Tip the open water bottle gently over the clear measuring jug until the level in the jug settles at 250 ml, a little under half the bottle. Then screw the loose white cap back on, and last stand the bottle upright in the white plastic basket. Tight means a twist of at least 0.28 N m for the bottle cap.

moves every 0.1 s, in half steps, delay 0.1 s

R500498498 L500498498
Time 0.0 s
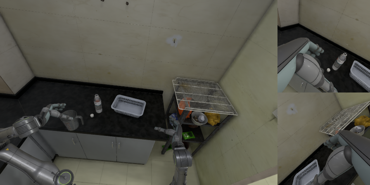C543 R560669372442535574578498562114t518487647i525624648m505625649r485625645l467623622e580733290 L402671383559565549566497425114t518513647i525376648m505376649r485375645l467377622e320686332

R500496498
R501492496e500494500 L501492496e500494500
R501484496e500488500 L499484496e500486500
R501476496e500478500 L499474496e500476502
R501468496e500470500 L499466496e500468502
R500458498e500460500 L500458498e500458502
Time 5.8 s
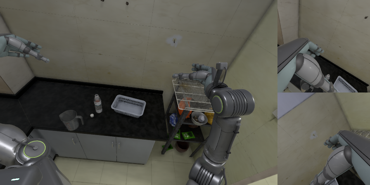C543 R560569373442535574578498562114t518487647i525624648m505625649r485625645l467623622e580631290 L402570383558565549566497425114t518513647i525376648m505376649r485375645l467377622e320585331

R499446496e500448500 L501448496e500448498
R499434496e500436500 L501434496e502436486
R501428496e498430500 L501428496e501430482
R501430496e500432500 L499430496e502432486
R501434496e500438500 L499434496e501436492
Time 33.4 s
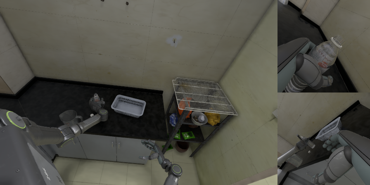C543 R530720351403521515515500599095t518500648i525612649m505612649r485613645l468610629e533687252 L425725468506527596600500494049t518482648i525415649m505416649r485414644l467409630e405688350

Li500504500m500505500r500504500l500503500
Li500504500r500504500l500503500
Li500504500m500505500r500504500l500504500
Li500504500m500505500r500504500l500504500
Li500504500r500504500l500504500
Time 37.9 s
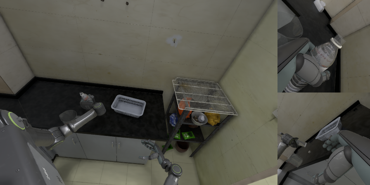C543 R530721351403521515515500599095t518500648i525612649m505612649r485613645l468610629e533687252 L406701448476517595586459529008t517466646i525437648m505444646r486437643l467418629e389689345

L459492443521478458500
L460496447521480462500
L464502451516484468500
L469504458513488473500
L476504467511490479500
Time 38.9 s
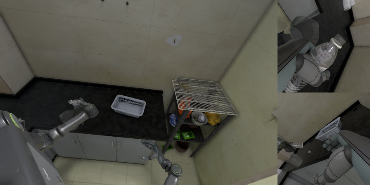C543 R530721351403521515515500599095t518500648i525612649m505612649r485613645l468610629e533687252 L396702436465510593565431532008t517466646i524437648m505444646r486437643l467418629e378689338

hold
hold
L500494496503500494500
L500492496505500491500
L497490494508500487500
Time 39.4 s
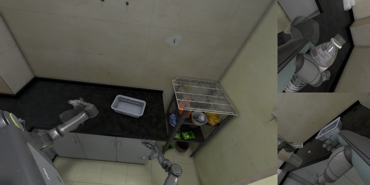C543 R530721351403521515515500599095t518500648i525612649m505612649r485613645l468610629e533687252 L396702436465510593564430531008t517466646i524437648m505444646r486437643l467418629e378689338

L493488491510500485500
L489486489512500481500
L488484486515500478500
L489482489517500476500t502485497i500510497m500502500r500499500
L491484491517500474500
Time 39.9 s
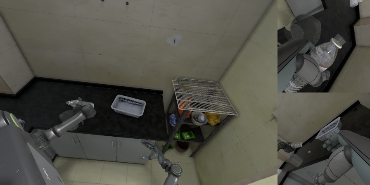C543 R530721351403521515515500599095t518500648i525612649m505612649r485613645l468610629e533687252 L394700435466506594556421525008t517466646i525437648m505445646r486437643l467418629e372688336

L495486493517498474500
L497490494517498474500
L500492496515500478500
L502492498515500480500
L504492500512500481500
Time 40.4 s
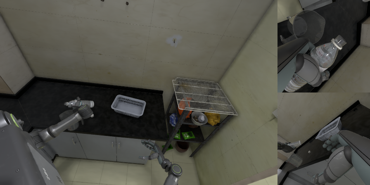C543 R530721351403521515515500599095t518500648i525612649m505612649r485613645l468610629e533687252 L394698434466500594543411516006t515466646i525438648m505446646r486435644l467417629e367687335

L504494500512500483500
L504494500510500483500
L504496498510500485500
L504494498510500485500
L504496498510500485500
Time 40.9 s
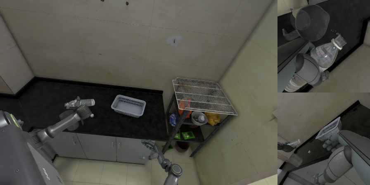C543 R530721351403521515515500599095t518500648i525612649m505612649r485613645l468610629e533687252 L394698435466496594535407509006t515466646i525438648m505446646r486435644l467417629e366687334

L504496498508500485500
L502496498508500487500
L502496498508500487500
L502496498507500489500
L502496498507500489500
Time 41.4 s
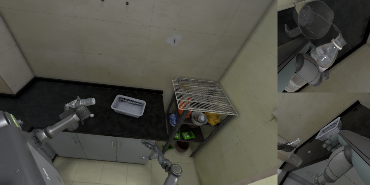C543 R530721351403521515515500599095t518500648i525612649m505612649r485613645l468610629e533687252 L395698435465493593527404503006t515466646i525438648m505446646r486435644l467417629e364687333

L502498498507500489500
L500498498505500489500
L500498498505500491500
L500498498505502491500
L500496498505502491500
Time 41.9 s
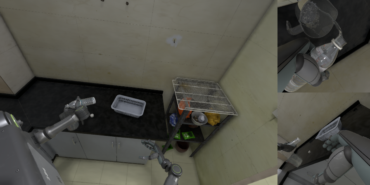C543 R530721351403521515515500599095t518500648i525612649m505612649r485613645l468610629e533687252 L395698436465491593521402499006t515466646i525438648m505446646r486435644l467417629e363687332

L500496496505500491500
L500496496505500491500
L500498496505500491500
L502498498505500491500
L500498498505500491500
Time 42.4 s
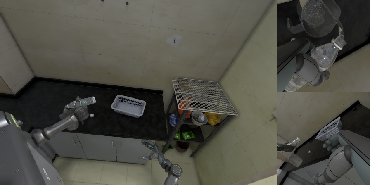C543 R530721351403521515515500599095t518500648i525612649m505612649r485613645l468610629e533687252 L395698435464490593516401495006t515466646i525438648m505446646r486435644l467417629e362686331

L500496498505500491500
L500496498505500493500
L500496496505500493500
L500496496503500492500
L500496496503500492500
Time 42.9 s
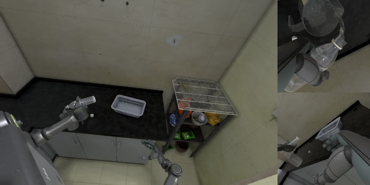C543 R530721351403521515515500599095t518500648i525612649m505612649r485613645l468610629e533687252 L395698436464488592513401492006t515465646i525438648m505446646r486435644l467417629e362686330

hold
L500496498503500494500
hold
L500496498502500496500
hold
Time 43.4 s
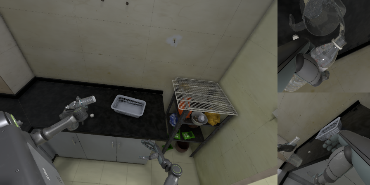C543 R530721351403521515515500599095t518500648i525612649m505612649r485613645l468610629e533687252 L395698436464488592510401490006t515465646i525438648m505446646r486435644l467417629e361686330

hold
L500498496
hold
hold
hold
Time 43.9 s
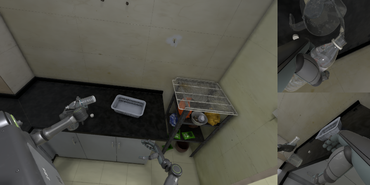C543 R530721351403521515515500599095t518500648i525612649m505612649r485613645l468610629e533687252 L395698436464487592509401490006t515465646i525438648m505446646r486435644l467417629e361686330

hold
L500496496
hold
hold
hold
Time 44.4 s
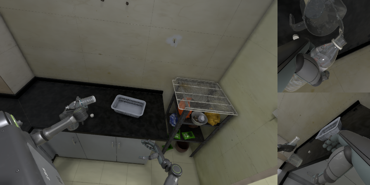C543 R530721351403521515515500599095t518500648i525612649m505612649r485613645l468610629e533687252 L395698435464487592509401490006t515465646i525438648m505446646r486435644l467417629e361686330

L500498496
hold
hold
L498496496500500496500
hold
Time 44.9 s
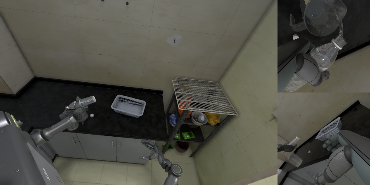C543 R530721351403521515515500599095t518500648i525612649m505612649r485613645l468610629e533687252 L395698435463487592509401490006t515465646i525438648m505446646r486435644l467417629e361686329

L498496498503500494500
hold
L500496498502500496500
hold
L500496496
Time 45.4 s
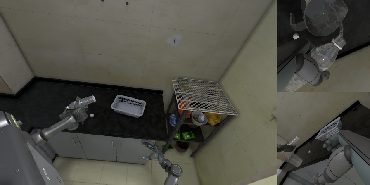C543 R530721351403521515515500599095t518500648i525612649m505612649r485613645l468610629e533687252 L395698435463487592507401489006t515465646i525438648m505446646r486435644l467418629e360686329

hold
hold
hold
hold
hold
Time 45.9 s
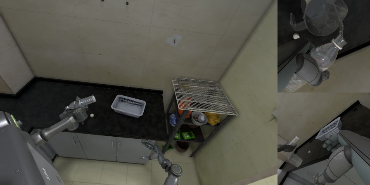C543 R530721351403521515515500599095t518500648i525612649m505612649r485613645l468610629e533687252 L395698435463487592507401488006t515465646i525438648m505446646r486435644l467418629e360686329

hold
hold
hold
hold
hold
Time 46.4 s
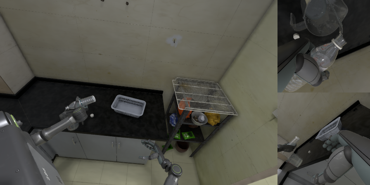C543 R530721351403521515515500599095t518500648i525612649m505612649r485613645l468610629e533687252 L395698435463487592507401488006t515465646i525438648m505446646r486435644l467418629e360686329

hold
hold
hold
L500498498500500498500
hold
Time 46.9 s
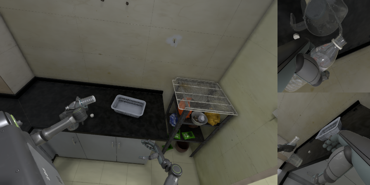C543 R530721351403521515515500599095t518500648i525612649m505612649r485613645l468610629e533687252 L395698435463487592507401488006t516465646i525438648m505446646r486435644l467418629e360686329

L500498498500500496500
hold
hold
hold
L500496496495500505500
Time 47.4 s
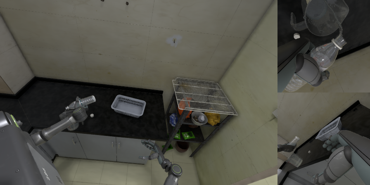C543 R530721351403521515515500599095t518500648i525612649m505612649r485613645l468610629e533687252 L395698435463487592506401488006t516465646i525438648m505446646r486435644l467418629e360686329

L500494496491500511500
L500494496485500520500
L500492496481500526500
L498492496476500531500
L497492496474500533500
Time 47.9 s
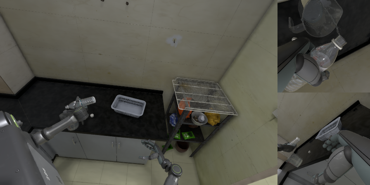C543 R530721351403521515515500599095t518500648i525612649m505612649r485613645l468610629e533687252 L395698435465491593519402497006t516465646i525438648m505446646r486435644l467418629e363686331

L493494493471500537500
L491496491469500539500
L493498491469500539500
L495500493471500537500
L497504496474500533500
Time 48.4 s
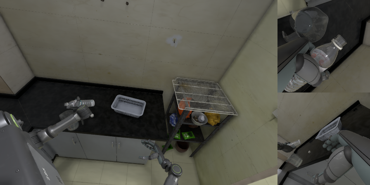C543 R530720351403521515515500599095t518500648i525612649m505612649r485613645l468610629e533687252 L394698434466500594543411516006t515465646i525438648m505446646r486435644l467418629e367687335

L500504498478500530500
L504508500481500524500
L508508501483500520500
L508506501488498515500
L506502501
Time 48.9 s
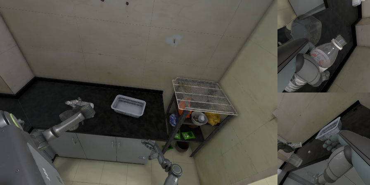C543 R530721351403521515515500599095t518500648i525612649m505612649r485613645l468610629e533687252 L395700435466507594557423526006t515465646i525438648m505446646r486435644l467418629e373689336

hold
hold
hold
hold
hold
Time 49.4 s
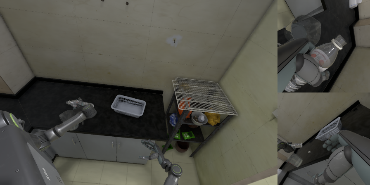C543 R530720351403521515515500599095t518500648i525612649m505612649r485613645l468610629e533687252 L395701435465507593559424528006t515465646i525438648m505446646r486435644l467418629e374689337

hold
hold
hold
hold
hold
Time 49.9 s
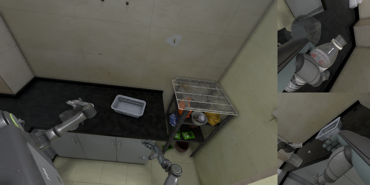C543 R530721351403521515515500599095t518500648i525612649m505612649r485613645l468610629e533687252 L395701435465507593559424528006t515465646i525438648m505446646r486435644l467418629e374689337

hold
hold
hold
hold
hold
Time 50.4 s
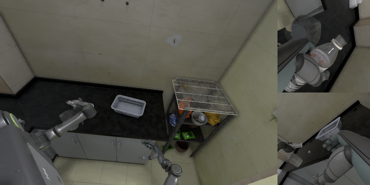C543 R530721351403521515515500599095t518500648i525612649m505612649r485613645l468610629e533687252 L395701435465507593559424528006t515465646i525438648m505446646r486435644l467418629e374689337

hold
hold
hold
hold
hold
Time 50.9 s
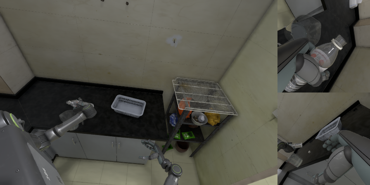C543 R530721351403521515515500599095t518500648i525612649m505612649r485613645l468610629e533687252 L395701435465507593559424528006t515465646i525438648m505446646r486435644l467418629e374689337

hold
hold
hold
hold
hold
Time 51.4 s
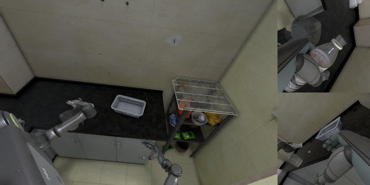C543 R530721351403521515515500599095t518500648i525612649m505612649r485613645l468610629e533687252 L395701435465507593559424528006t515465646i525438648m505446646r486435644l467418629e374689337

hold
hold
hold
hold
hold
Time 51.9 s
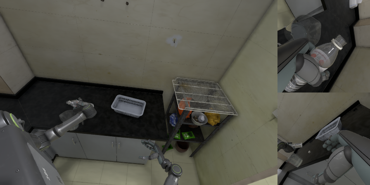C543 R530721351403521515515500599095t518500648i525612649m505612649r485613645l468610629e533687252 L395701435465507593559424528006t515465646i525438648m505446646r486435644l467418629e374689337

hold
hold
hold
hold
hold
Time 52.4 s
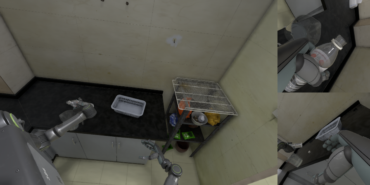C543 R530721351403521515515500599095t518500648i525612649m505612649r485613645l468610629e533687252 L395701435465507593559424528006t515465646i525438648m505446646r486435644l467418629e374689337

hold
hold
hold
hold
hold
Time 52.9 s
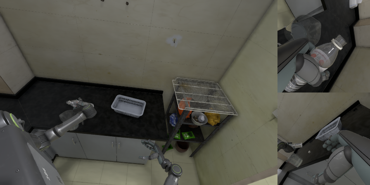C543 R530721351403521515515500599095t518500648i525612649m505612649r485613645l468610629e533687252 L395701435465507593559424528006t515465646i525438648m505446646r486435644l467418629e374689337

hold
hold
hold
hold
hold
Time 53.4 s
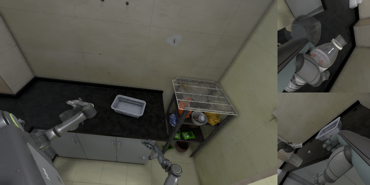C543 R530721351403521515515500599095t518500648i525612649m505612649r485613645l468610629e533687252 L395701435465507593559424528006t515465646i525438648m505446646r486435644l467418629e374689337

hold
hold
hold
hold
hold
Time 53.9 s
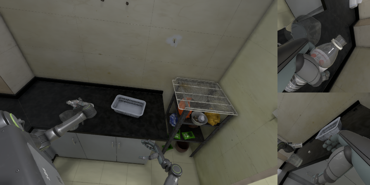C543 R530721351403521515515500599095t518500648i525612649m505612649r485613645l468610629e533687252 L395701435465507593559424528006t515465646i525438648m505446646r486435644l467418629e374689337

hold
hold
hold
hold
hold
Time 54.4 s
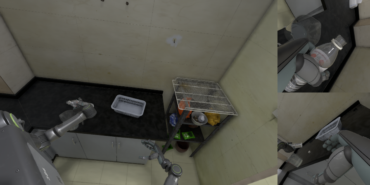C543 R530721351403521515515500599095t518500648i525612649m505612649r485613645l468610629e533687252 L395701435465507593559424528006t515465646i525438648m505446646r486435644l467418629e374689337

hold
hold
hold
hold
hold
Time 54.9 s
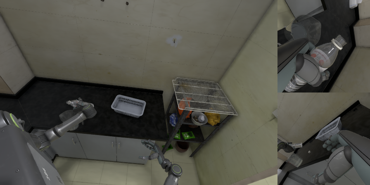C543 R530721351403521515515500599095t518500648i525612649m505612649r485613645l468610629e533687252 L395701435465507593559424528006t515465646i525438648m505446646r486435644l467418629e374689337

hold
hold
hold
hold
hold
